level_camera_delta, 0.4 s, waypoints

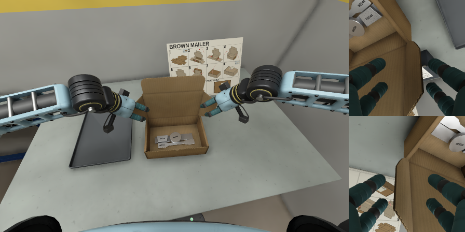R 147 400 360, -32 84 43, -81 -1 -58, 53, tips 19 -35 131, 19 35 131, -19 35 131, -19 -35 131. L -143 400 335, 24 84 48, -90 1 44, 53, tips 19 35 131, 19 -35 131, -19 -35 131, -19 35 131. Base. Head 0 52. Camera 1434, 0 79 61, 100 0 0

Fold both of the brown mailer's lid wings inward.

R548507505500437502501t500500500i500500500m500500500r500500500 L453508497500561498500t500499500i500500500m500500500r500500500 B500500500
